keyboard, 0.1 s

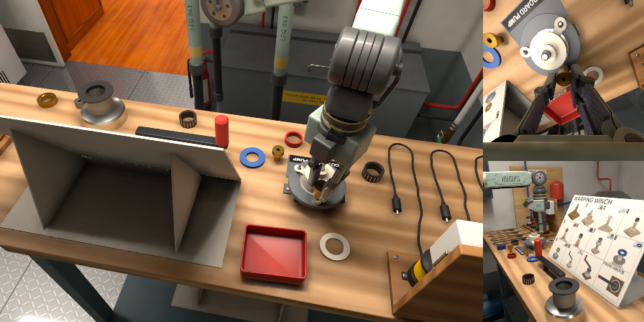R 150 490 364, 0 100 0, 72 0 -70, 22. Base. Camera 587, 1 77 64, 100 -2 0

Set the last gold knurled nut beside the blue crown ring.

> x22
